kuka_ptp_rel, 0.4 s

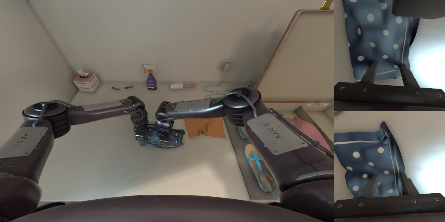R joints 78 2 -119 70 -59 -1 79, 452 8 14, -3 0 -100, -99 14 2, 52. L joints 70 26 -103 76 -66 -10 41, 479 139 15, -4 1 -100, -99 14 4, 51. Torso joints 801. Base. Head 0 52. Camera 132 1 725, 62 0 -79, 0 -100 0

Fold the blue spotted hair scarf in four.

R: PTP_REL {A1 -0.08, A2 0.67, A3 0.27, A4 1.73, A5 0.14, A6 -0.90, A7 0.76}
R: GRIP(61.1)
L: PTP_REL {A1 -0.20, A2 1.10, A3 0.05, A4 1.92, A5 0.11, A6 -0.69, A7 0.61}
L: GRIP(61.3)
